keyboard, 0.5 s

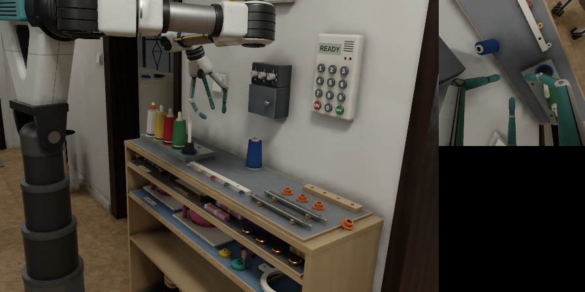R -12 281 1401, 30 93 24, -87 16 46, 65, tips 0 -38 199, 34 20 199, -34 20 199. Base. Camera 477, 1 28 96, 100 -3 0

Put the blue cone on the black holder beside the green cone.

> d79 f32 s60 i4 q1 l8
